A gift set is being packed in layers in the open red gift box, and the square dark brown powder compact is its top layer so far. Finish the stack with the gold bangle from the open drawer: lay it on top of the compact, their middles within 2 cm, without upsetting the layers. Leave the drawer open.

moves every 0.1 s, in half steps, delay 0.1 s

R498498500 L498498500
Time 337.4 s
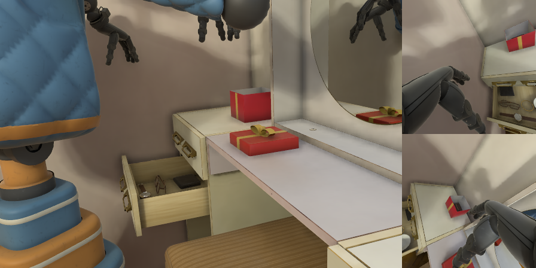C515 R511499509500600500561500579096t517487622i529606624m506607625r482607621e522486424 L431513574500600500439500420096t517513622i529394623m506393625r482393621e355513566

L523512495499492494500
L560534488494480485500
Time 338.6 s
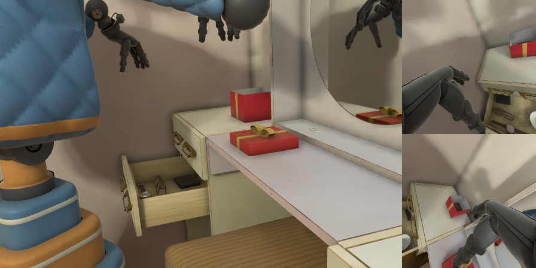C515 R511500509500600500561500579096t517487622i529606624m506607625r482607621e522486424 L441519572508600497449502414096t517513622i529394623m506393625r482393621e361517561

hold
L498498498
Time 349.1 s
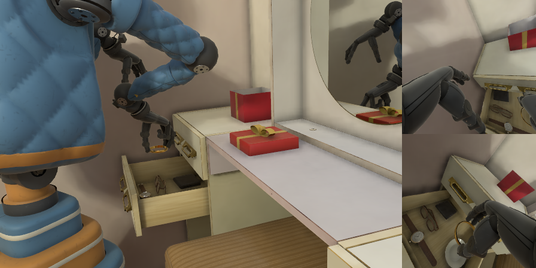C515 R459582544499600502578500563059t516507623i527582625m506583625r487541561e502508486 L441534572508600496449501414096t517513622i529394623m506393625r482393621e372544545

R556412502500480500500
R569422510500482500500
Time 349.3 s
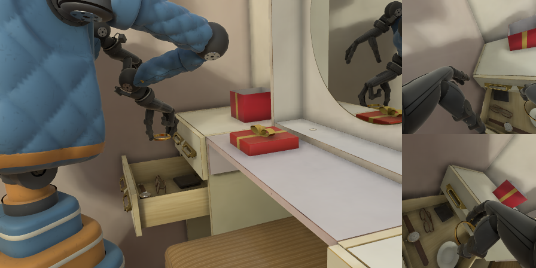C515 R464572543498600502572500570059t516507623i527582625m506583625r487541561e509500483 L441534572508600496449501414096t517513622i529394623m506393625r482393621e372544545

R578432517500484500500
R584440524500488500500t499506500
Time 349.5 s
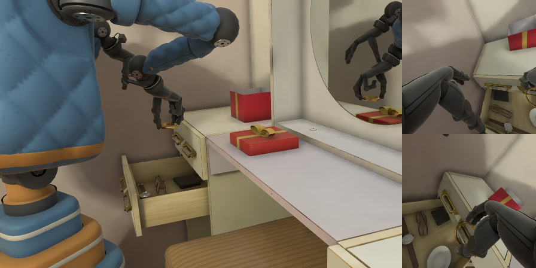C515 R471563544498600502567500574059t516507623i527582625m506583625r487541561e515492478 L441534572508600496449501414096t517513622i529394623m506393625r482393621e372544545

R589448529500490498500
R591452531500492498500
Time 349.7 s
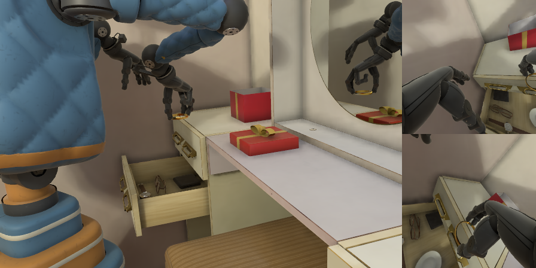C515 R481557547498600502563500578059t516507623i527582625m506583625r487541561e519486473 L441534572508600496449501414096t517513622i529394623m506393625r482393621e372544545

R591454531500492500500
R589454531500492500500
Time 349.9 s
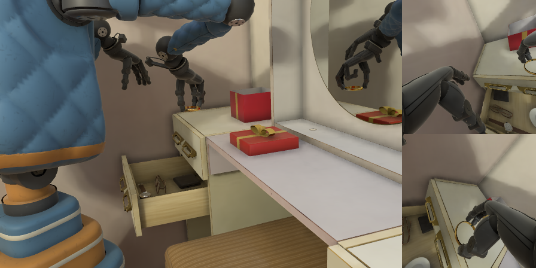C515 R491552550499600502560499580059t515507623i527582625m506583625r487541561e522481468 L441534572508600496449501414096t517513622i529394623m506393625r482393621e372544545

R591452531500492500500
R591452531500490498500
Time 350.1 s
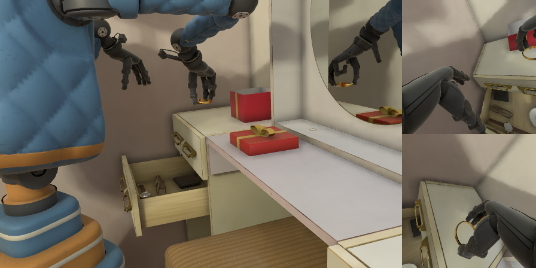C515 R501547553499600501558500582059t515507623i527582625m506583625r487541561e524478465 L441534572508600496449501414096t517513622i529394623m506393625r482393621e372544545

R590456533500490498500t502506500
R591460531500492500500
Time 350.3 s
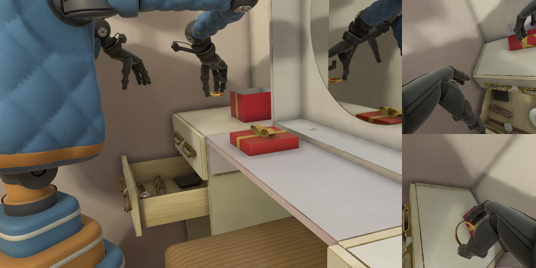C515 R511542557499600501554500584059t515507623i527582625m506583625r487541561e525475463 L441534572508600497449501414096t517513622i529394623m506393625r482393621e372544545

R593470531500492500500
R590484533502494498500
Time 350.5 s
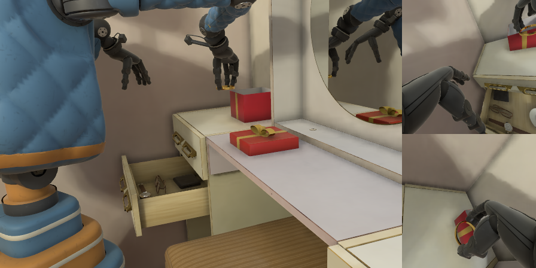C515 R522538561498600501552500586059t516507623i527582625m506583625r487541561e525473463 L441534572508600497449501414096t517513622i529394623m506393625r482393621e372544545

R579502529502496498500
R564516521
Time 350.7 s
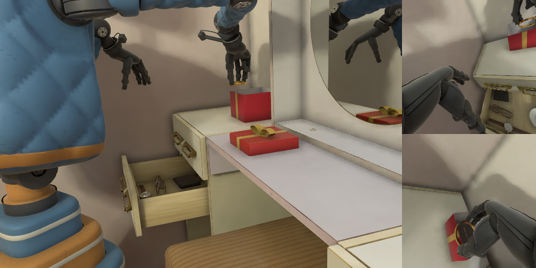C515 R532536564498600501550500587059t516507623i527582625m506583625r487541561e524473465 L441534572508600497449501414096t517513622i529394623m506393625r482393621e372544545

R542518514500498498500
R525514508
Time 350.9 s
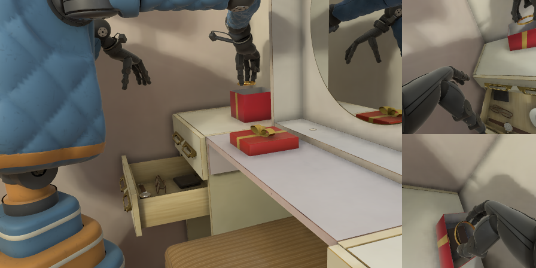C515 R540538567498600501549500587059t516507623i527582625m506583625r487541561e523475468 L441534572508600497449501414096t517513622i529394623m506393625r482393621e372544545

R512506504
hold
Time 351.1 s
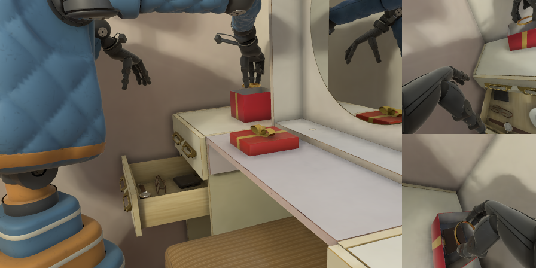C515 R543540568499600501548499588059t516507623i527582625m506583625r487541561e522477469 L441534572508600497449501414096t517513622i529394623m506393625r482393621e372544545

hold
hold
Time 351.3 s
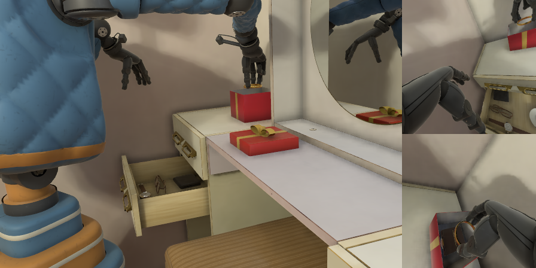C515 R544540568499600502548499588059t516507623i527582625m506583625r487541561e522477470 L441534572508600497449501414096t517513622i529394623m506393625r482393621e372544545

hold
R496496497t499506500
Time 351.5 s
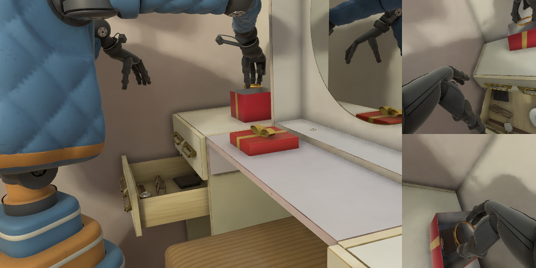C515 R544540568499600502548499588059t516507623i527582625m506583625r487541561e522477470 L441534572508600497449501414096t517513622i529394623m506393625r482393621e372544545

R495494495
hold
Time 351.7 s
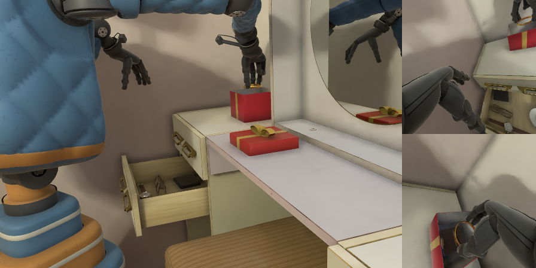C515 R544540568499600502548499588059t516507623i527582625m506583625r487541561e522477470 L441534572508600497449501414096t517513622i529394623m506393625r482393621e372544545

hold
hold
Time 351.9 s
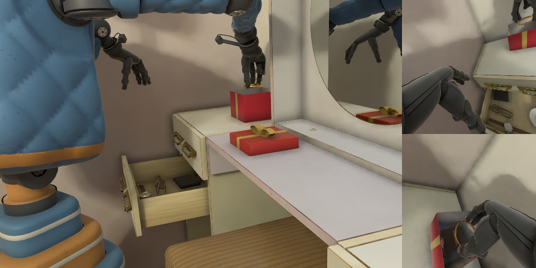C515 R543540568499600502548499588059t515507623i527582625m506583625r487541561e522477469 L441534572508600497449501414096t517513622i529394623m506393625r482393621e372544545

R498510502t501505500i500496499m500497499
R498528502500502500500
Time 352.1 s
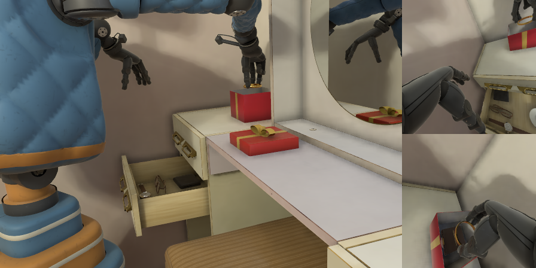C515 R544540568499600502548499588059t515507623i527582625m506583625r487541561e522477469 L441534572508600497449501414096t517513622i529394623m506393625r482393621e372544545

R498546500
R498554500
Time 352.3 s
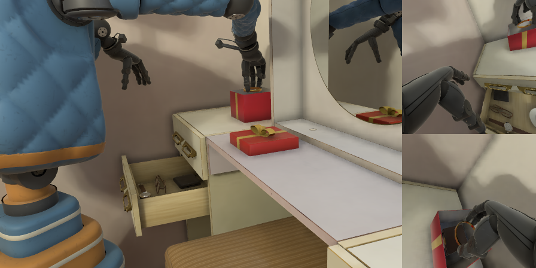C515 R544545568499600501549499587059t515506623i527581624m506583624r487541561e522478470 L441534572508600497449501414096t517513622i529394623m506393625r482393621e372544545

R498556498
R498550500
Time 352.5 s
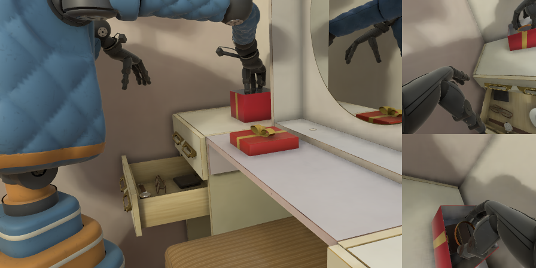C515 R544551568499600501549499587059t515506623i527581624m506582624r487541561e521482471 L441534572508600497449501414096t517513622i529394623m506393625r482393621e372544545

R498536498
R496522497
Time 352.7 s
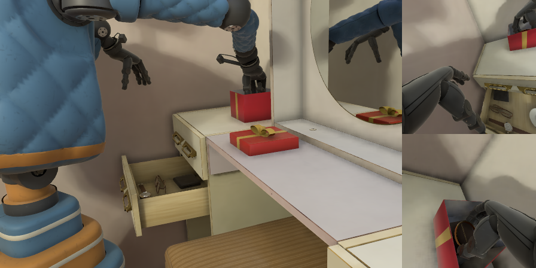C515 R544557569499600501549499587059t516506623i527581624m506582624r487541561e520485472 L441534572508600497449501414096t517513622i529394623m506393625r482393621e372544545

R496512497
R496510497
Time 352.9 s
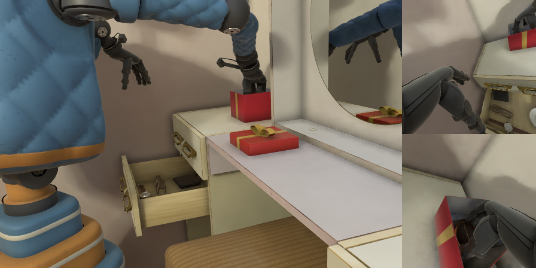C515 R544559568499600502549499587059t516506623i527581624m506582624r487541561e519487473 L441534572508600497449501414096t517513622i529394623m506393625r482393621e372544545

hold
R498504498t502507500i500497500m500499500
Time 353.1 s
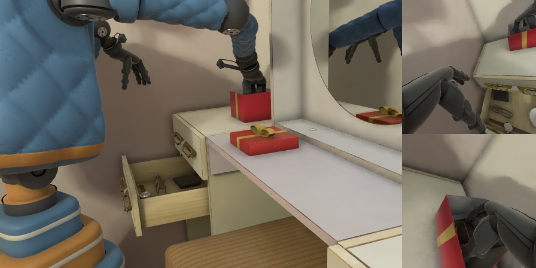C515 R544560569499600502549499587059t515506623i527581624m506582624r487541561e519487473 L441534572508600497449501414096t517513622i529394623m506393625r482393621e372544545

hold
hold
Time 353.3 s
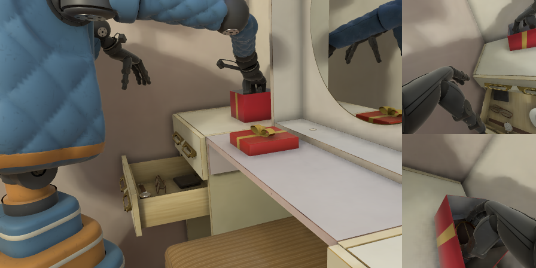C515 R544560569499600502549499587059t516506623i527581624m506582624r487541561e519487473 L441534572508600497449501414096t517513622i529394623m506393625r482393621e372544545

hold
R497500495t500504500i500498500
R497496495t500501500i500499500m500499500
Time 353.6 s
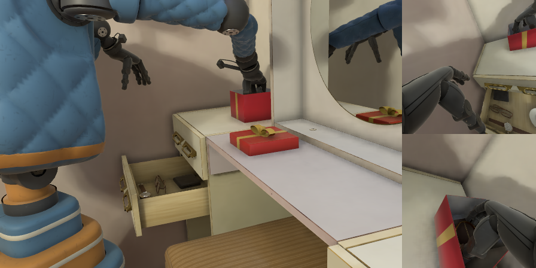C515 R544560569499600502549499587059t516506623i527581624m506582624r487541561e519487473 L441534572508600496449501414096t517513622i529394623m506393625r482393621e372544545

Rt500499500i500501500m500501500
R496496497t500498500i500502500m500501500
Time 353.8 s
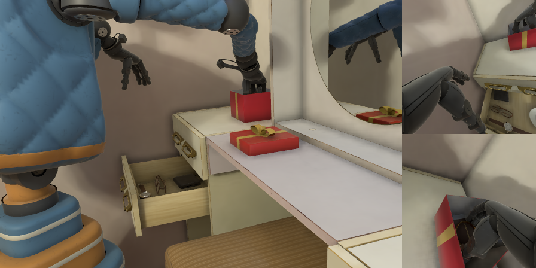C515 R544560569499600502549499587060t516505623i527582624m506583624r487541561e519487473 L441534572508600496449501414096t517513622i529394623m506393625r482393621e372544545

R496488497t500498500i500503500m500502500
R498474498t500497500i500503500m500503500
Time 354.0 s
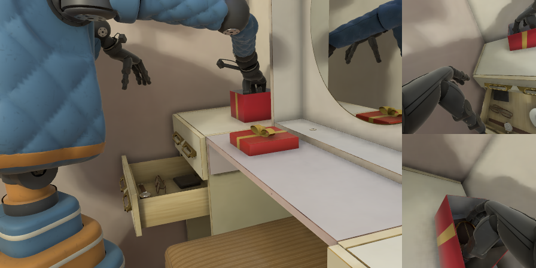C515 R544559568499600502549499587062t516504623i527583624m506583624r487541561e519487473 L441534572508600497449501414096t517513622i529394623m506393625r482393621e372544545

R498452498t500497500i501507500m500506500r500500502
R496432497t500501500i500504500m500503500r500499504
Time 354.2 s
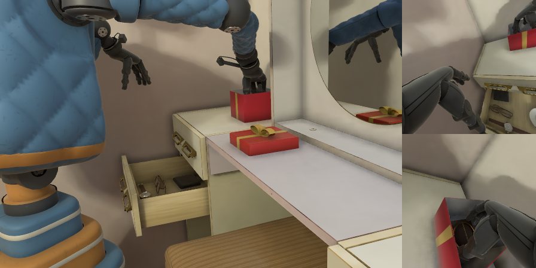C515 R544556568499600501549499587066t516503623i527585624m506585624r487541561e520486472 L441534572508600497449501414096t517513622i529394623m506393625r482393621e372544545

R496412497t501497500i501508500m500508500r500499505
R495402493t501493501i501509501m500510501
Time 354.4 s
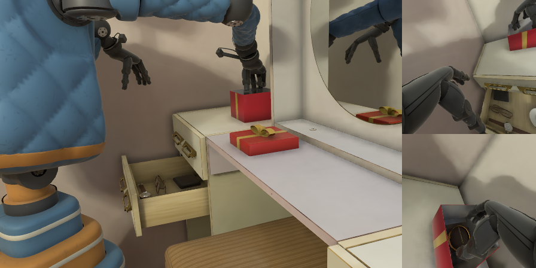C515 R544548568499600502549499587069t516503623i527589624m506588624r487541563e521482471 L441534572508600497449501414096t517513622i529394623m506393625r482393621e372544545

R487406478r500500502
R479420465t500496500i500504500r500500501
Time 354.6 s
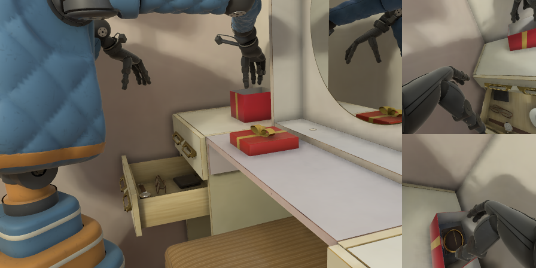C515 R543537567499600502549499587082t517498624i528596625m506595624r487540566e522477469 L441534572508600496449501414096t517513622i529394623m506393625r482393621e372544545

R479442465e512464469
R484464473
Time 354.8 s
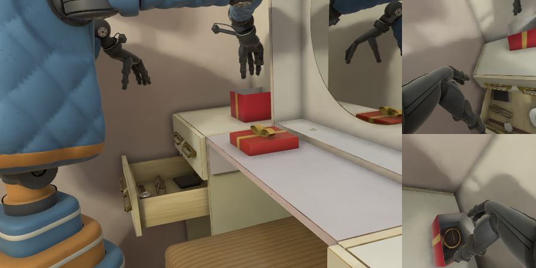C515 R541530563499600502549499587086t517496624i528597625m506598625r487540566e524472464 L441534572508600496449501414096t517513622i529394623m506393625r482393621e372544545

R490484486
R497494495
